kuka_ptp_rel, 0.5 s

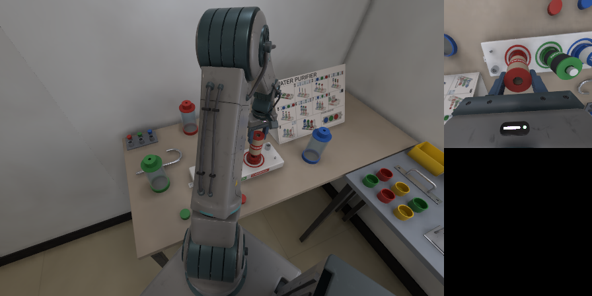R joints 58 27 -16 111 10 44 -50, 208 -442 1021, -1 1 -100, 50 87 0, 50. Torso joints 601. Base. Head -52 49. Camera -29 88 1609, 40 -52 -75, -79 -61 0

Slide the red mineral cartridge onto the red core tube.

PTP_REL {A1 0.64, A2 2.49, A3 0.79, A4 0.85, A5 1.06, A6 -3.30, A7 -0.83}
GRIP(44.9)
